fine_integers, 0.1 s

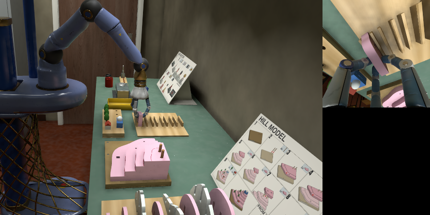R 491 -178 62, 0 -9 -100, 50 -86 8, 19, tips 0 -17 144, 19 11 146, -12 5 144. Base. Camera 294 -1454 617, 22 90 -36, 98 -20 9
49052,-17770,6170,29475,7844,-349,1900,0,-1667,14395,1949,1117,14583,-1235,514,14357,0,0,0

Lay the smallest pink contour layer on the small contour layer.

49040,-17773,6174,29479,7848,-352,391,0,-1061,14089,346,222,13784,-340,211,13857,5,18,0
